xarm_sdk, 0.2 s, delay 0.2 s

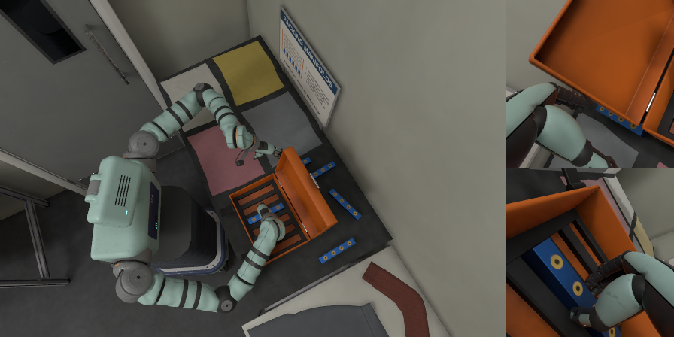R 501 7 33, 15 7 -99, -39 92 1, 19, tips 13 22 104, 17 54 105, 3 54 105. L 526 194 194, 0 0 -100, -100 0 0, 81, tips 13 10 103, 18 -89 104, 3 -89 105. Base. Camera 524 -245 1319, -5 33 -94, 100 -6 -7
right.set_servo_cartesian([501.2, 6.7, 32.6, 179.7, 9.3, -157.4])
right.set_gripper_position(205)
right.move_thumb(12.8, 22.2, 104.3)
right.move_index(17.5, 53.9, 104.7)
right.move_middle(3.4, 54.5, 105.2)
left.set_servo_cartesian([526.3, 193.7, 194.0, 179.9, -0.1, -89.9])
left.set_gripper_position(850)
left.move_thumb(12.7, 10.3, 103.3)
left.move_index(17.8, -89.0, 104.3)
left.move_middle(3.4, -89.5, 105.3)
base.move(0.0, 0.0, 0.0)

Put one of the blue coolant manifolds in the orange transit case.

right.set_servo_cartesian([501.5, 6.2, 34.9, 180.1, 9.2, -157.3])
right.set_gripper_position(248)
right.move_thumb(12.6, 19.5, 104.4)
right.move_index(17.4, 56.3, 104.7)
right.move_middle(3.3, 56.9, 105.4)
left.set_servo_cartesian([527.2, 193.6, 193.7, 179.8, -0.1, -89.9])
